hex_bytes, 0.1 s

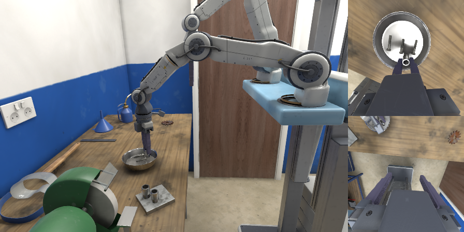R 73 158 943, 0 100 0, 10 0 99, 80. L -138 425 811, 0 100 0, -56 0 83, 19. Camera 1379, -2 32 95, 100 5 0

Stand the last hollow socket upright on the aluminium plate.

80080080080080080000081E7A2718800800800FFF
